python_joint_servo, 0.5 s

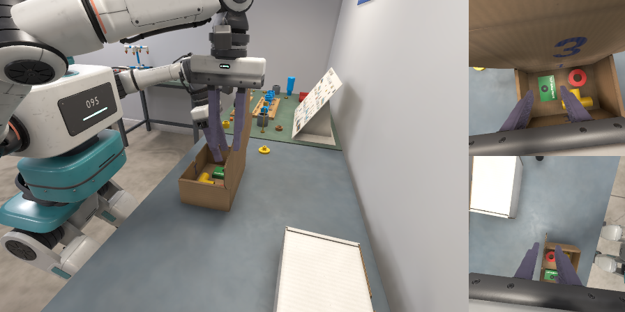R joints 129 8 -120 46 -51 104 -52, 549 -137 1039, -1 -7 -100, -99 11 0, 36. L joints 102 25 -86 99 -94 91 -111, 501 64 894, 29 -3 -96, -10 -100 0, 61. Torso joints 214. Base. Camera 615 -545 1255, -10 85 -52, 99 13 3
right.servo_j([2.244, 0.131, -2.087, 0.808, -0.884, 1.815, -0.902])
right.gripper.move(0.036)
left.servo_j([1.777, 0.438, -1.495, 1.736, -1.637, 1.591, -1.942])
left.gripper.move(0.061)
torso.move(0.214)
base.move(0.000, 0.000, 0.000)

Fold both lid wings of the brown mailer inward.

right.servo_j([2.244, 0.134, -2.088, 0.815, -0.885, 1.811, -0.900])
left.servo_j([1.934, 0.513, -1.479, 1.566, -1.470, 1.791, -1.595])
left.gripper.move(0.035)
torso.move(0.215)
